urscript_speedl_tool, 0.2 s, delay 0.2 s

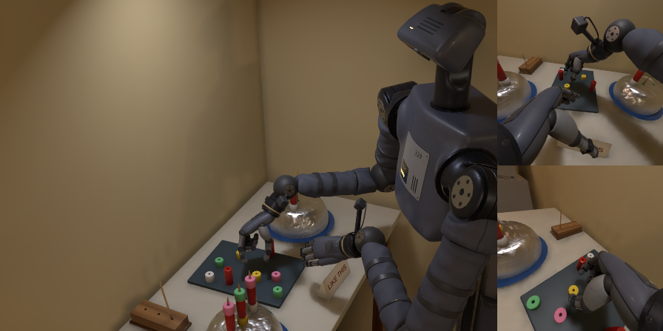R -54 1019 1319, 2 91 -41, -100 0 -5, 28, tips 15 17 124, 15 76 126, 6 44 74, -10 40 66, -21 39 60. L 147 981 1286, 7 75 66, 99 0 -11, 96, tips 15 12 123, 21 -106 124, 4 -106 125, -13 -107 122, -28 -104 102. Camera 1907, -3 48 88, 100 7 0

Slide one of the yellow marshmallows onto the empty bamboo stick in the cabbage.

speedl(in_tool([-0.002, 0.001, 0.003, 0.00, 0.00, 0.00]), a=5) # right
rq_move(181) # right
set_thumb([0.000, 0.000, 0.000]) # right
set_index([0.000, 0.000, 0.000]) # right
set_middle([0.000, 0.000, 0.000]) # right
set_ring([0.000, 0.000, 0.000]) # right
set_little([0.000, 0.000, 0.000]) # right
speedl(in_tool([0.000, 0.000, 0.000, 0.00, 0.00, 0.00]), a=5) # left
rq_move(0) # left
set_thumb([0.000, 0.000, 0.000]) # left
set_index([0.000, 0.000, 0.000]) # left
set_middle([0.000, 0.000, 0.000]) # left
set_ring([0.000, 0.000, 0.000]) # left
set_little([0.000, 0.000, 0.000]) # left
